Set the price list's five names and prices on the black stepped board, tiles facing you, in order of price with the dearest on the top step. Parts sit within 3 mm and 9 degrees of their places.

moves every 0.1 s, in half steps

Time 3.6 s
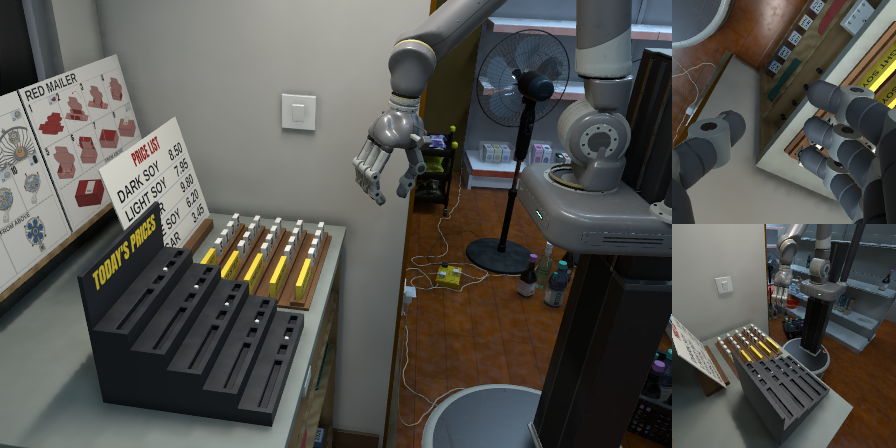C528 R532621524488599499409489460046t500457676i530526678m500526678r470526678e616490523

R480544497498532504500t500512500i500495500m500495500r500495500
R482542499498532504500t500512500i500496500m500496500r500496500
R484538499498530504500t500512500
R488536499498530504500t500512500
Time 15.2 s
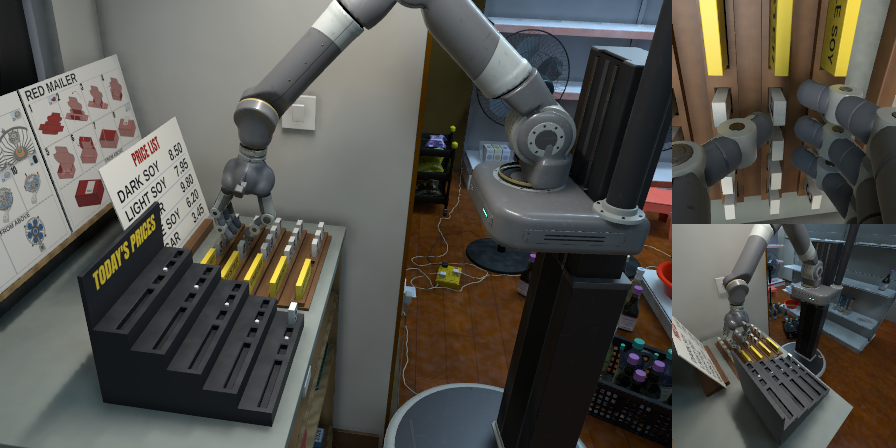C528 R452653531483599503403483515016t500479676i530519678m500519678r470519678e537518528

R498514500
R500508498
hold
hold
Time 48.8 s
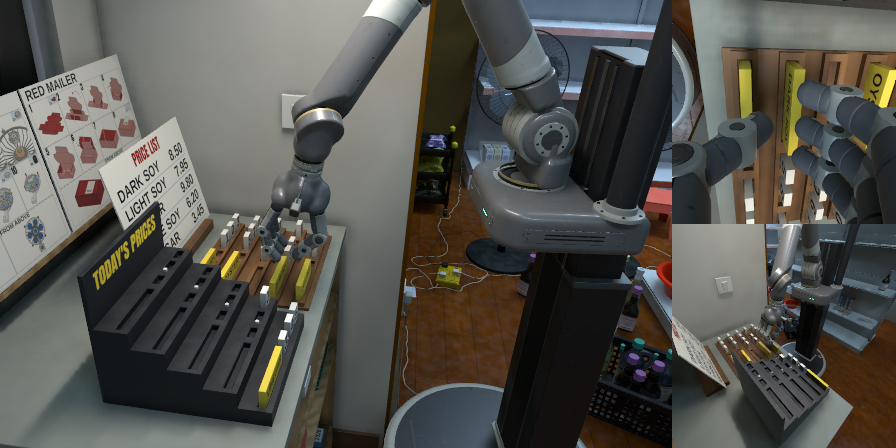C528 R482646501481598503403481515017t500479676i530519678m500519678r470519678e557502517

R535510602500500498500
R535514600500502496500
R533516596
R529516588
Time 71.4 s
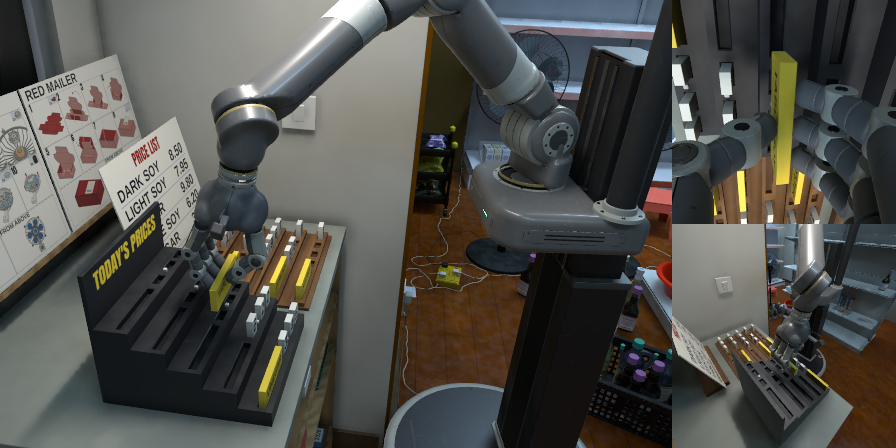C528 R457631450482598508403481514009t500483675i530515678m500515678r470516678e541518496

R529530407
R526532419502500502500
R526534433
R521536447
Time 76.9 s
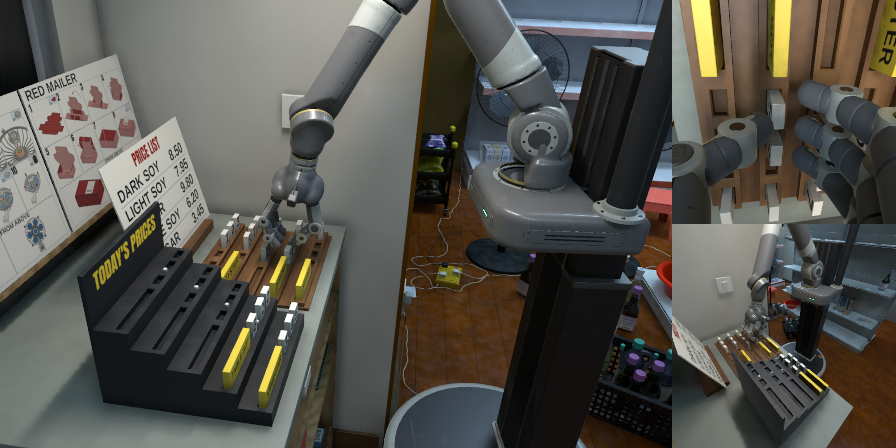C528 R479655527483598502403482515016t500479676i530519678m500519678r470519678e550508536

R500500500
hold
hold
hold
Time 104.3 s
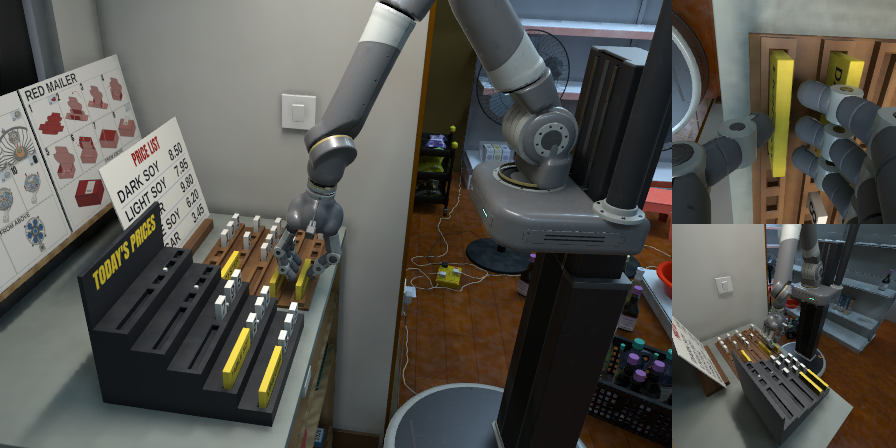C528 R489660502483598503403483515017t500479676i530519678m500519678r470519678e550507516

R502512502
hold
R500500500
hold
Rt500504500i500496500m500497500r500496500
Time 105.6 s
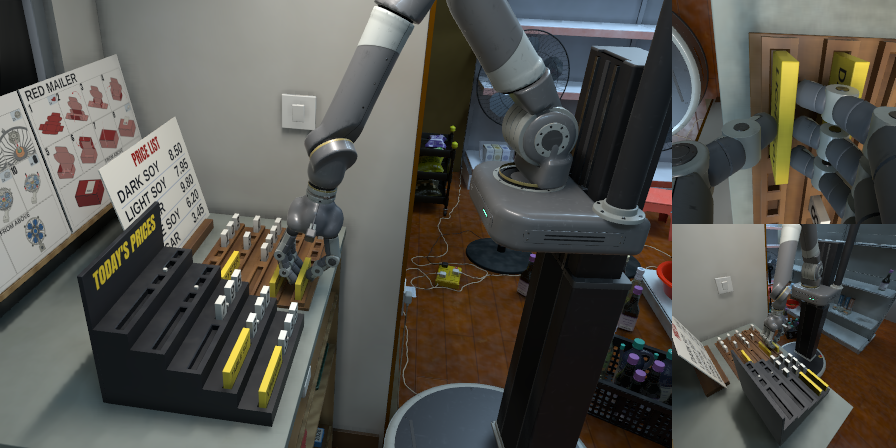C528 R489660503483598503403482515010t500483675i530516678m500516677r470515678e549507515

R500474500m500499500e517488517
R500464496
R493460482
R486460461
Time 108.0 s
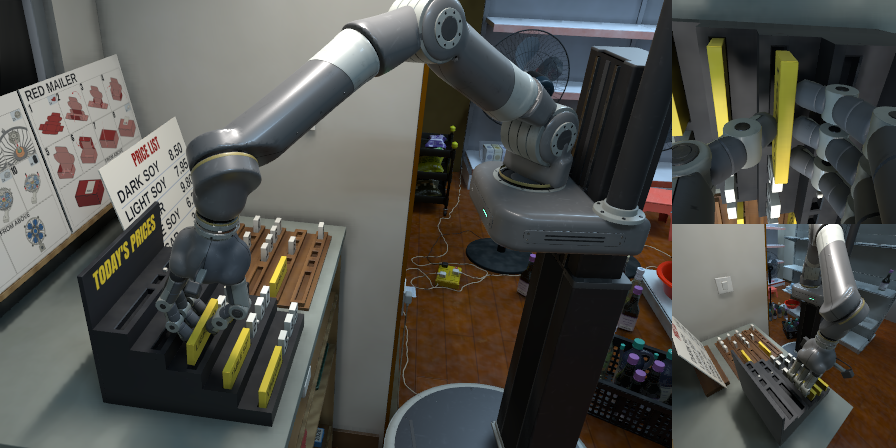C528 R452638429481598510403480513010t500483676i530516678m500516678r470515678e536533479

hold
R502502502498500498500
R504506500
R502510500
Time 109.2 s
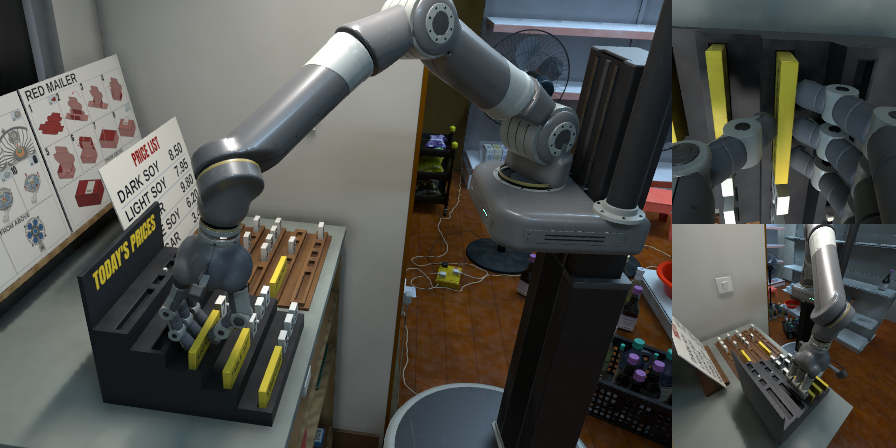C528 R453644429482598503403481514010t500483676i530516678m500516678r470515678e534533484

hold
R500500502
hold
hold
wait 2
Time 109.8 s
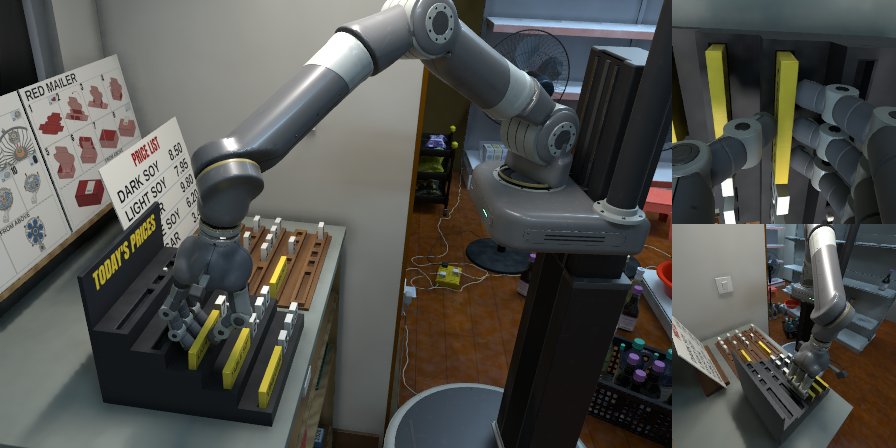C528 R453644429482598503403482514010t500483676i530516678m500516678r470515678e534533484

Rt500502499i500499500r500499500
Rt500499500i500499500m500499500r500499500
Rt500498500i500502500m500502500r500502500
Rt500497500i500503500m500503500r500503500
hold
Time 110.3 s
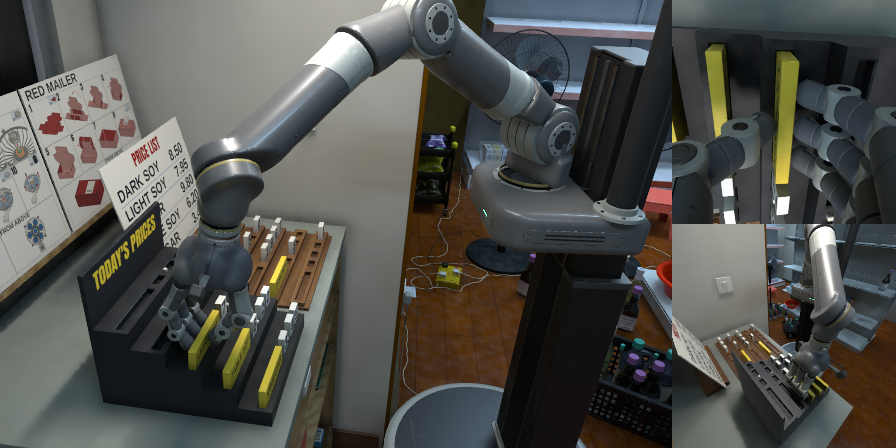C528 R453644429482598503403482514013t500481676i530518678m500518678r470517678e534533484

Rt500498500i500501500m500501500
R500494500
R500484500t500499500
R501478512
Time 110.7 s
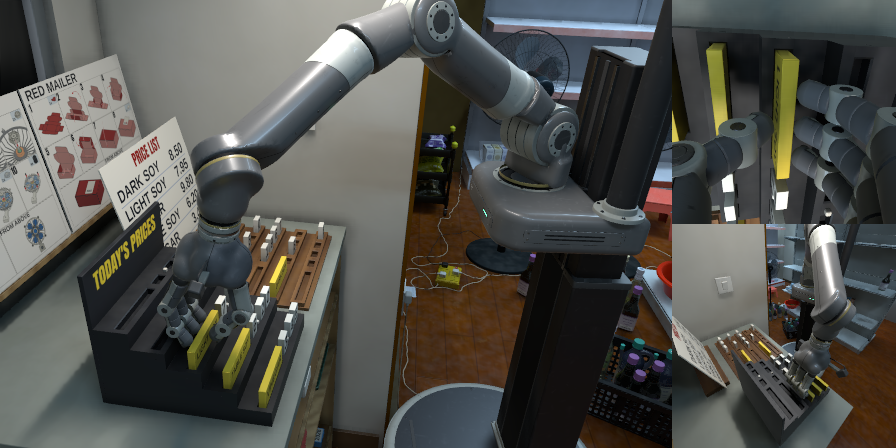C528 R453642429482598503403482515016t500480676i530518678m500518678r470518678e534532484

R502478532
R503480552m500501500
R504482570i500501500
R506486582
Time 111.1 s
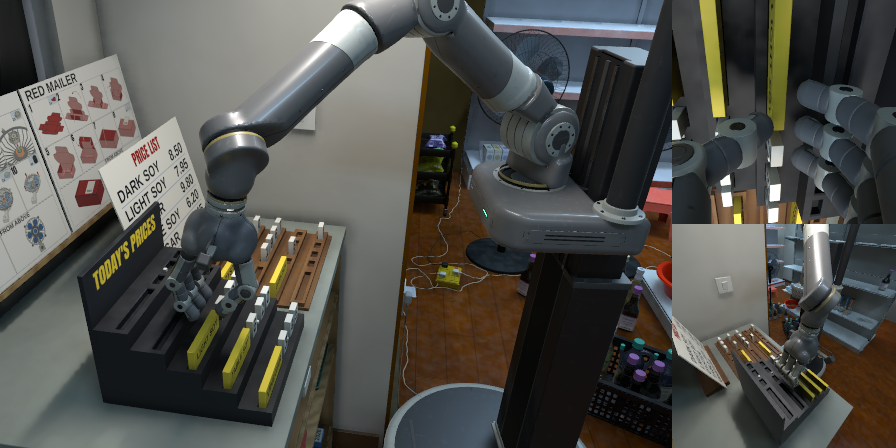C528 R453638442481598503403481514016t500479676i530519678m500519678r470518678e537525491

R505488592
R503492600
R502496606
R504498608
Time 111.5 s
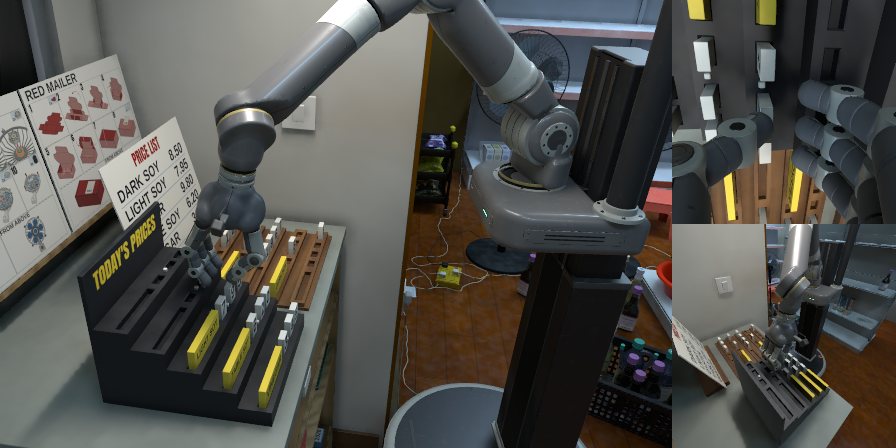C528 R454636465482598503403481514017t500479676i530519678m500519678r470518678e540517503

R504500608
R504504606
R502506608
R502508608e505490558
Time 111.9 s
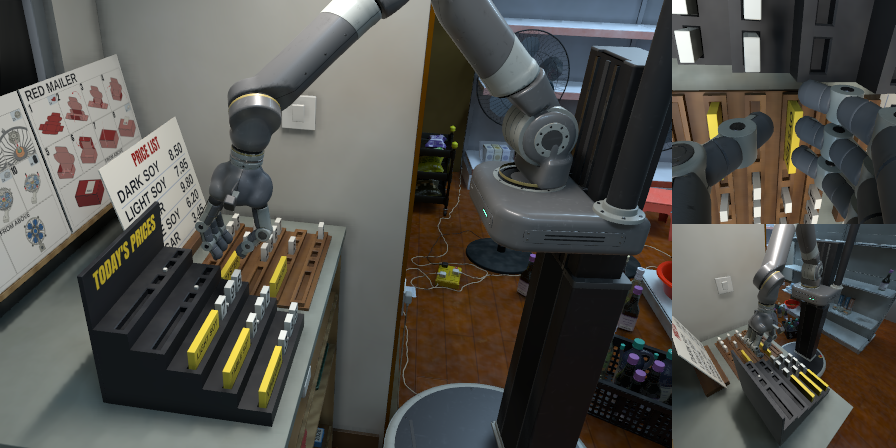C528 R455637489482598503403481514017t500479676i530519678m500519678r470518678e543512514

R502510608e505494558
R504514608498502498500
R502514606
R502514606
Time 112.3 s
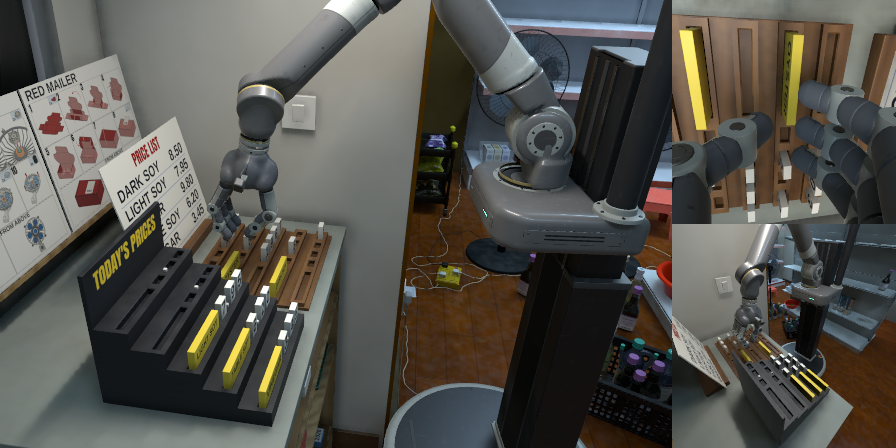C528 R455640513482598502403482515017t500479676i530519678m500519678r470518678e544511527

R502516606
R504518606
R504520606
R502522604
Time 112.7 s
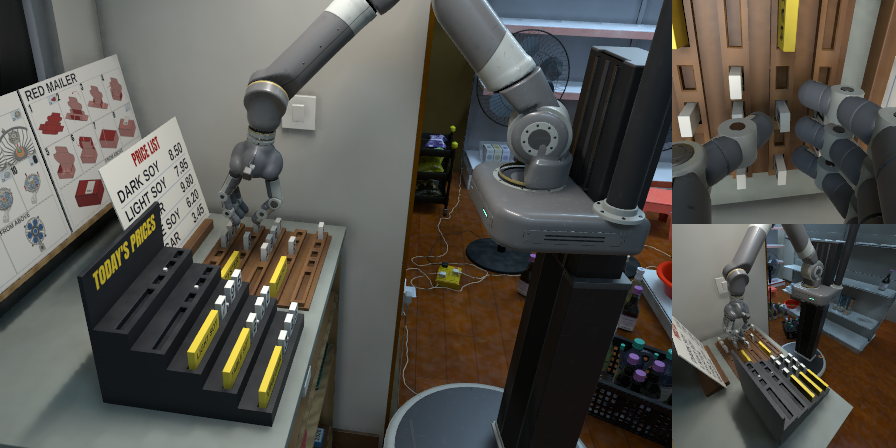C528 R456644537483598502403482515017t500479676i530519678m500519678r470518678e544513538

R503522600
R503522592
R504522584
R502522572
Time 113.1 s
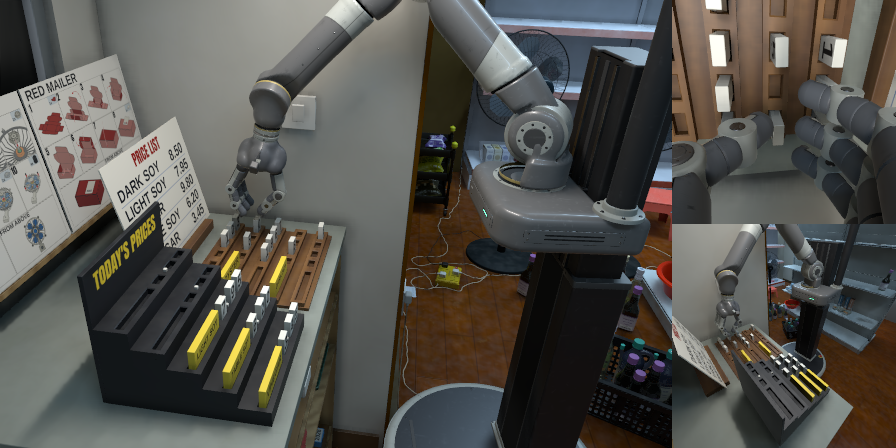C528 R457649557483598502403482515017t500479676i530519678m500519678r470518678e544516549

R503524558
R500522538
R499522516
R500516504
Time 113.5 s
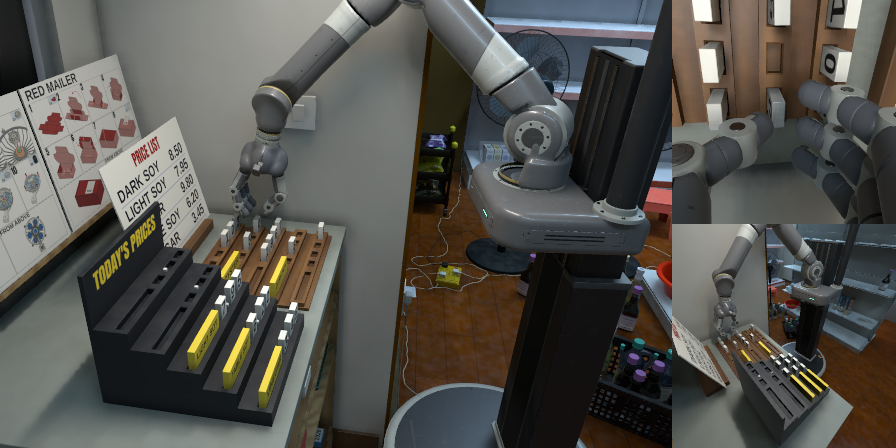C528 R457654564483598502403482515017t500479676i530519678m500519678r470518678e542520554

hold
hold
hold
R500516498
R500530498502498498500
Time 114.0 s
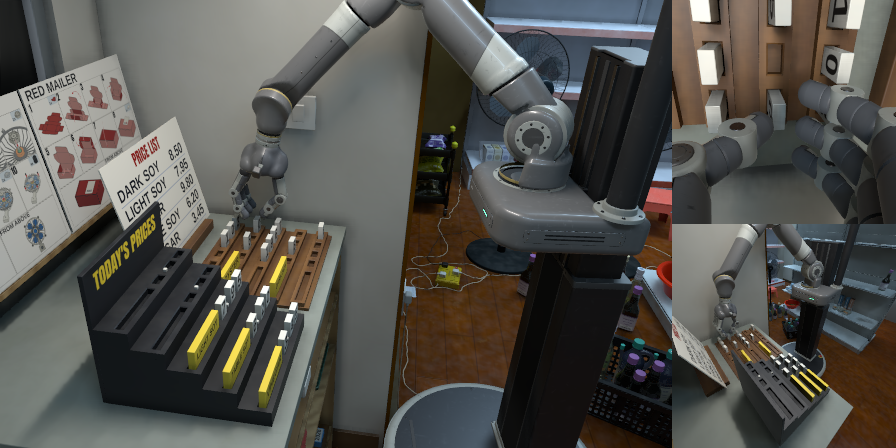C528 R457656564482598502403482515017t500479676i530519678m500519678r470518678e541521554

R500532500
R500522500
R502512498
hold
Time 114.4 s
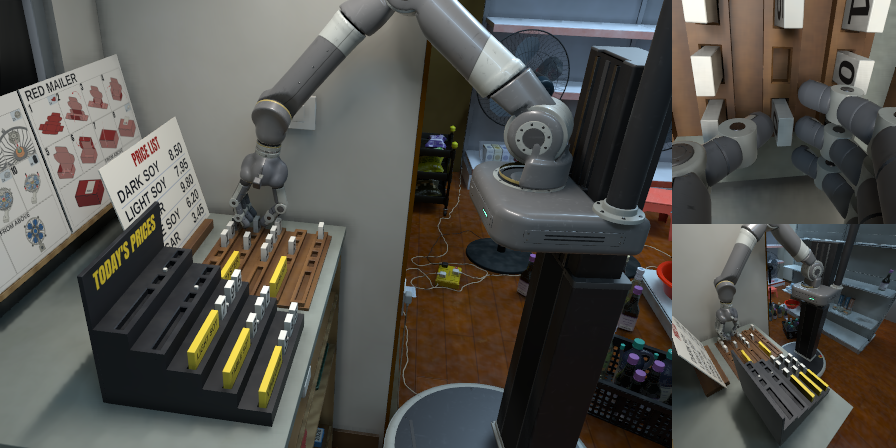C528 R457661564483599503402483514017t500479676i530519678m500519678r470518678e539524554

hold
hold
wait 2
Re493496482
Re490494467
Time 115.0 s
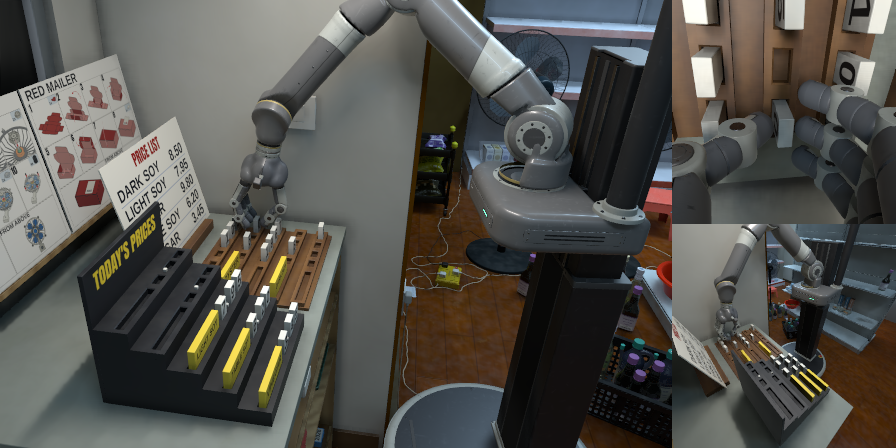C528 R457661564483599503402483514017t500479676i530519678m500519678r470518678e538524552

Re490496465
Re490498467
Re490498467
hold
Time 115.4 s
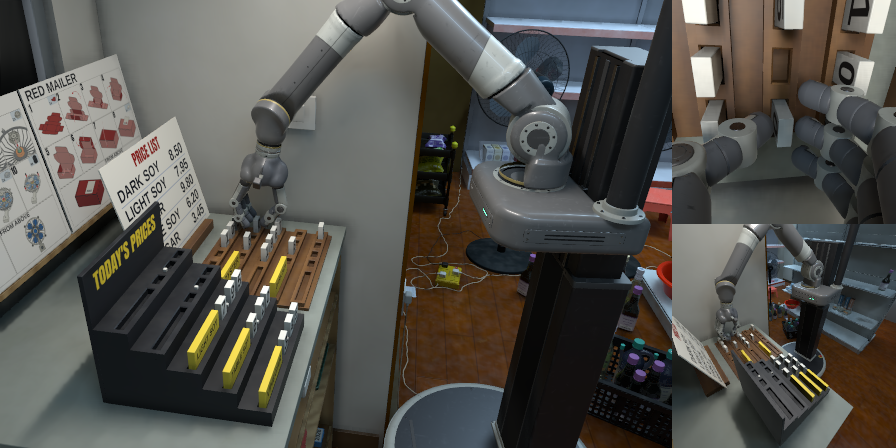C528 R457661564483599503403483514017t500479676i530519678m500519678r470518678e536523545

R500500500
hold
hold
hold
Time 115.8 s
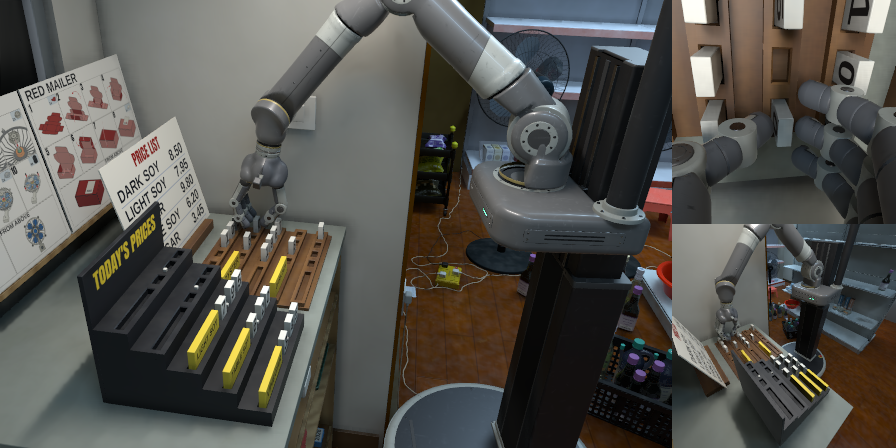C528 R457661564483599503403483514017t500479676i530519678m500519678r470518678e536523544

Rt500505500i500496500m500496500r500496500
hold
Rt500504500i500496500m500496500r500496500
Rt500502499i500499500m500499500r500499500
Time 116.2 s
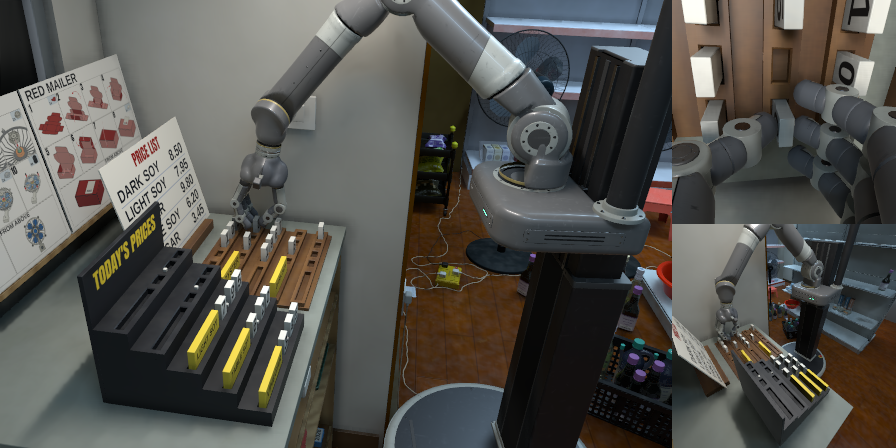C528 R457661564483599503403483514010t500483676i530516678m500516678r470515678e536523544

R500498500t500502499
R500492500t500503499i500499500m500498500r500499500
R500484500
R500472500m500498499
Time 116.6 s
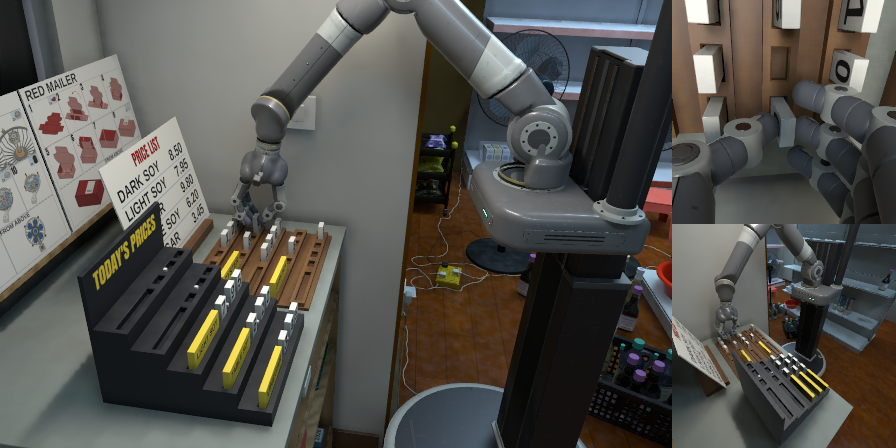C528 R457659564483599503402483514010t500484676i530515678m500517678r470514678e536522544

R500464496m500497499
R497460480
R496462460
R493462444502500500500
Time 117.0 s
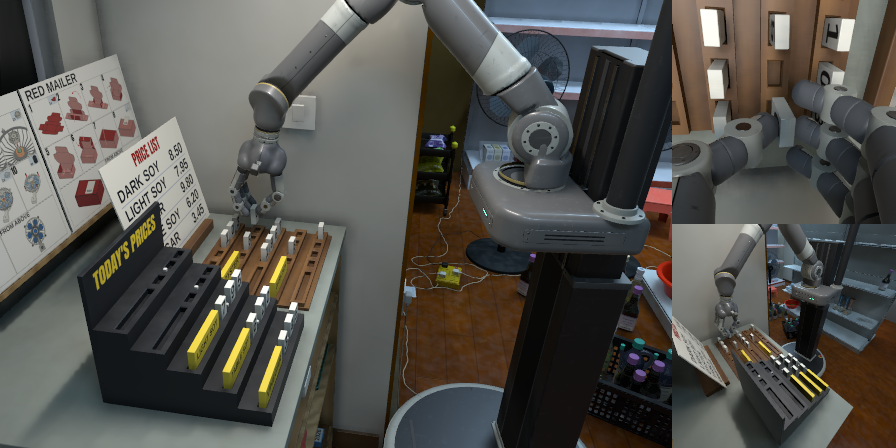C528 R456650558483599503403483514009t500484676i530515678m500517678r470514678e540517540

R492462431
R488464419504500500500
R487466411
R487468403504500500500
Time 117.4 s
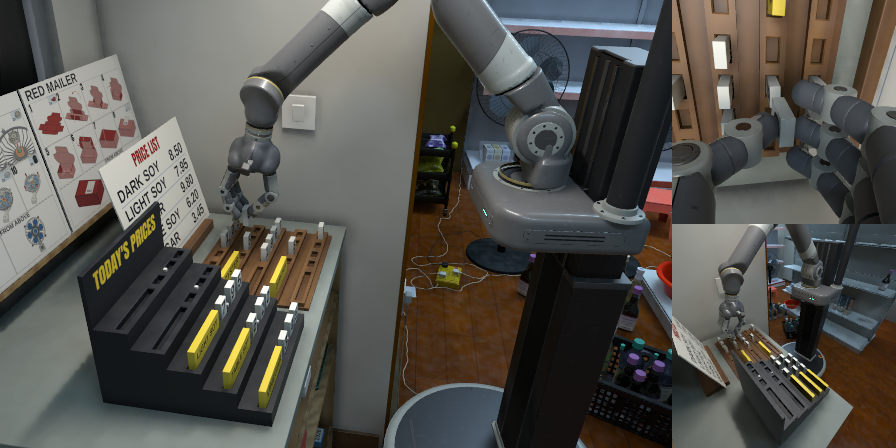C528 R454642539483598505403482514009t500484676i530515678m500517678r470514678e542513529

R487466403504500500500
R489468399504502498500
R487470397506500500500
R486472395506500500500
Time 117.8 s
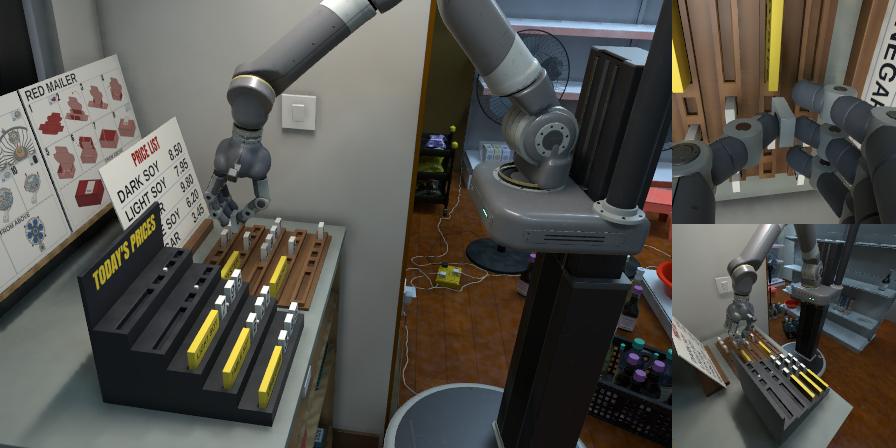C528 R451635517482598510403481514009t500484676i530515678m500517678r470514678e544511516

R486474395504500500500
R485478399504500500500
R487480401504500500500
R489482403504500500500
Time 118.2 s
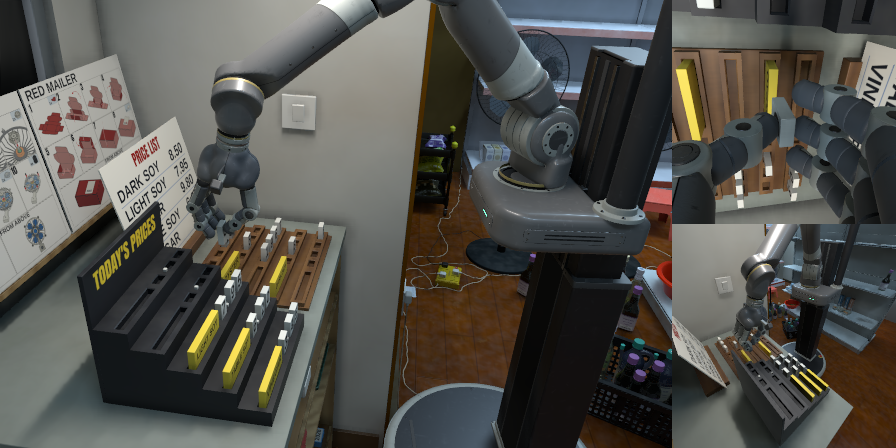C528 R448630494483598513403481513009t500484676i530515678m500517678r470514678e544513504

R489484409504500500500
R488488421
R490494431502500500500
R493500444
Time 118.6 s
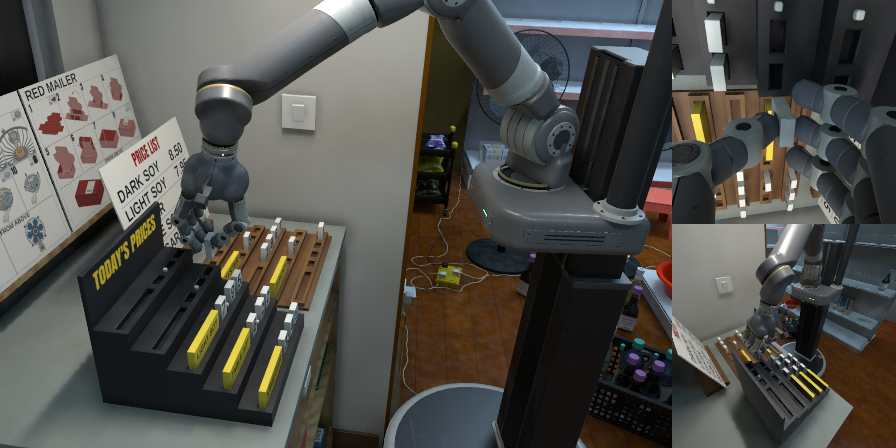C528 R446628477483597515403481513009t500484676i530515678m500517678r470514678e543517494

R494506458
R497514478
R498520496
R500512500
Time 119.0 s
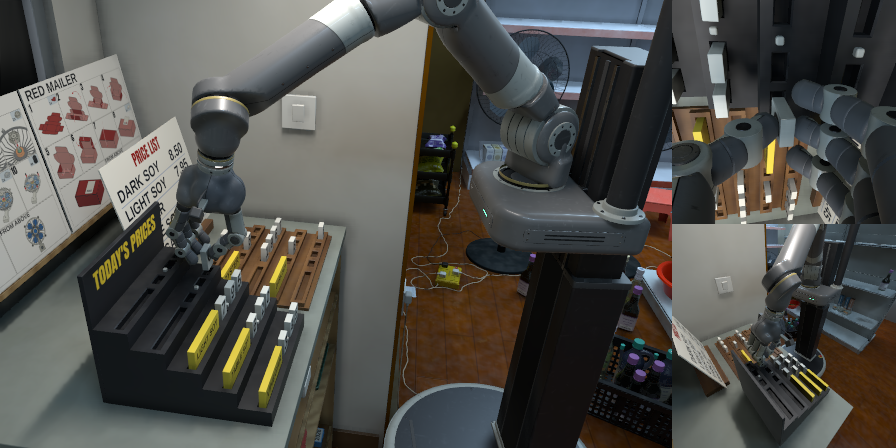C528 R445631473483597515403481513009t500484676i530515678m500517678r470514678e541520491

hold
hold
R500500502
hold
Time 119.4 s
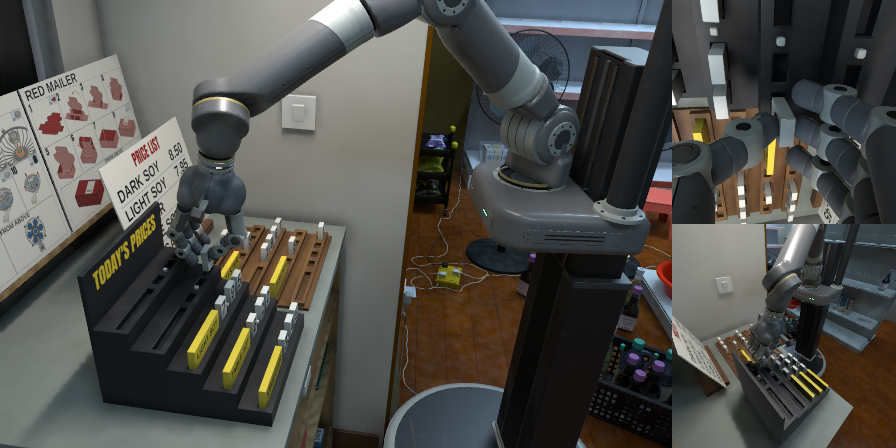C528 R446632473483597515403481513009t500484676i530515678m500517678r470514678e541520491

hold
R500502500502500502500
R498504500
R498506500
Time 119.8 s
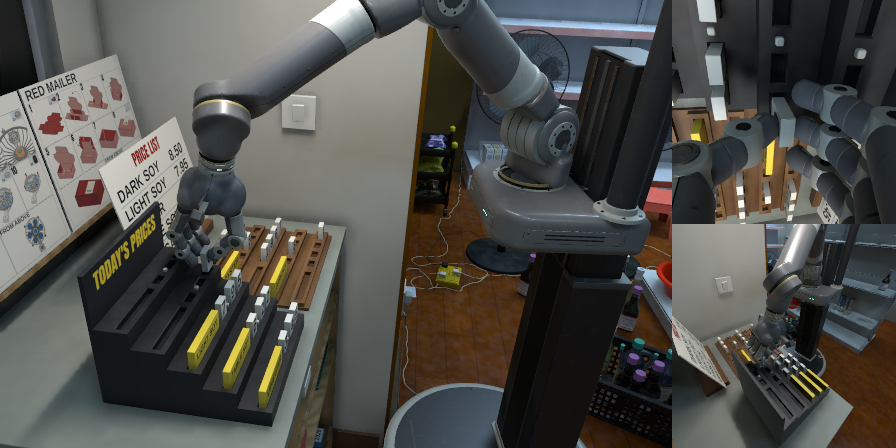C528 R445632473482597516403480513009t500484676i530515678m500517678r470514678e541520491

R500508502
R500510500
R502508496
R502510500492498502500
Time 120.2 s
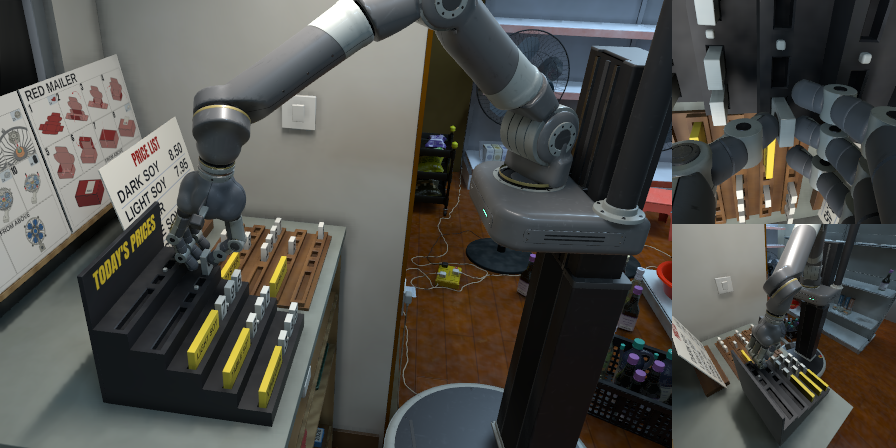C528 R445634472482597515403480513009t500484676i530515678m500517678r470514678e541521490

R501516512478498505500
R499514516478500505500
hold
hold
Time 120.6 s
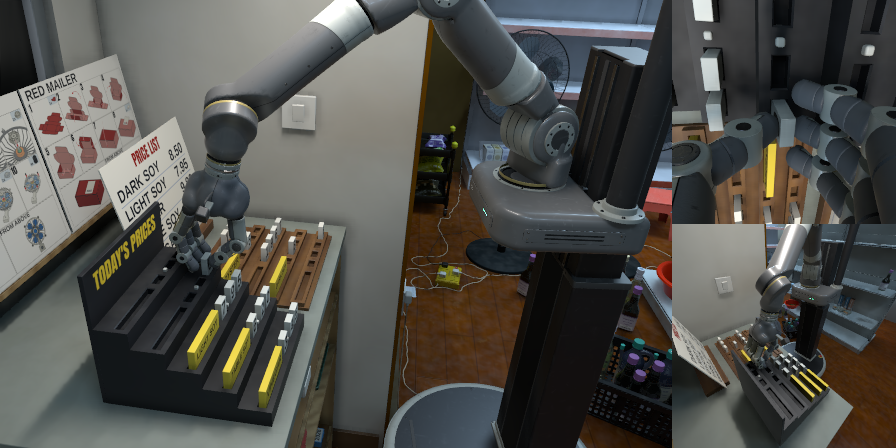C528 R445636474479598504403479515009t500484676i530515678m500516678r470514678e540518497

hold
R500500504m500497499
Rt500501500m500498500
Rt500499500m500501500
